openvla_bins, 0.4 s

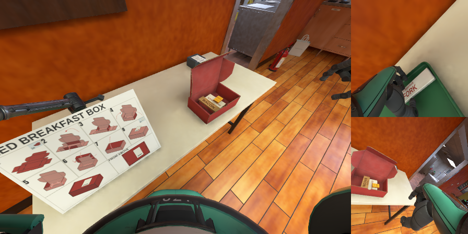R 467 -92 350, -2 34 94, -10 -94 34, 32, tips 15 15 125, 15 79 125, 6 44 74, -10 40 66, -22 39 60. L -514 6 685, -16 70 69, 67 59 -45, 32, tips 16 -14 109, 15 -79 109, 6 -44 74, -10 -40 66, -22 -39 60. Base. Head 0 48. Camera 1349, 0 -62 -79

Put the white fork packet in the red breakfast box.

128 128 128 128 128 128 84 128 128 128 128 128 128 128 128 128 128 128 128 128 128 128 128 124 123 128 128 128 88 128 128 128 128 128 128 128 128 128 128 128 128 128 128 128 128 128 128 128 128
